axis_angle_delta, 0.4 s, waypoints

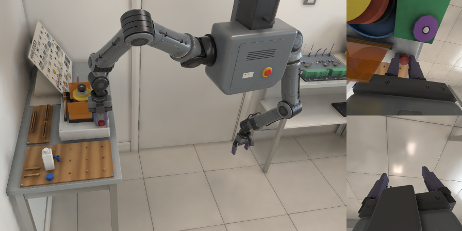R 170 -270 378, 0 0 -100, 11 -99 0, 94. L 96 611 877, 0 0 -100, -18 -98 0, 27. Base. Camera -1006 815 1777, 71 -35 -61, -39 -92 8

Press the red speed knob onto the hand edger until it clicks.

right position: 0.0 -0.1 0.0
left position: 0.1 -0.1 -0.5; rotation: 0.67 0.25 0.70 0.2; gripper: 0.1
base: 0.0 0.0 0.0
